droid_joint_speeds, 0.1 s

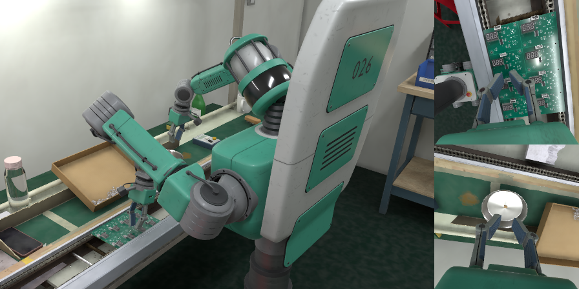R joints 120 23 37 78 -58 -52 35, 653 -272 145, 21 1 -98, -2 100 0, 24. L joints 113 1 41 98 -69 -61 -8, 451 122 23, -2 32 -95, 100 6 0, 13. Torso joints 253. Base. Camera -516 961 908, 56 -72 -42, -77 -63 6

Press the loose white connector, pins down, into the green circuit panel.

[0.00, 0.00, 0.00, 0.00, 0.00, 0.00, 0.00, 0.79, 0.00, 0.00, 0.00, 0.00, 0.00, 0.00, 0.00, 0.92, 0.000, 0.000, 0.000, 0.00]
